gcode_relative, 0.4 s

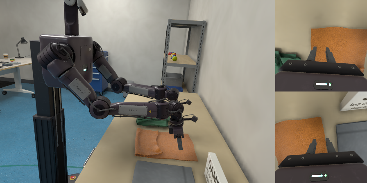R 681 -126 878, 24 0 -97, -1 -100 0, 33. L 682 89 880, 24 0 -97, -1 -100 -1, 31. Base. Camera 542 -1002 1417, -11 95 -29, 99 13 6

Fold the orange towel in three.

T1 G91 G1 X0.2 Y0.0 Z0.1
T2 G91 G1 X0.0 Y-0.1 Z0.9
M100 (base) 58.7 0.0 0.0
